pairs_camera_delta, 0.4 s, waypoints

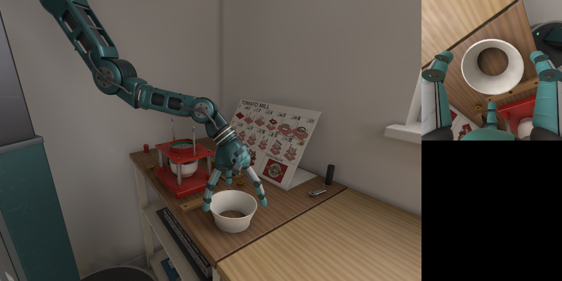R 60 150 603, 6 95 30, -89 -9 45, 148, tips 0 -84 153, 73 42 153, -73 42 153. Base. Camera 420, -1 -95 -32

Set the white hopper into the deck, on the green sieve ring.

position x=+1 y=+37 z=+12 rotation rx=-0.1 ry=+0.1 rz=-0.4 thumb thumb_x=+0 thumb_y=+0 thumb_z=+0 index index_x=+0 index_y=+0 index_z=+0 middle middle_x=+0 middle_y=+0 middle_z=+0 | base forward=+0 left=+0 turn_left=+0.0
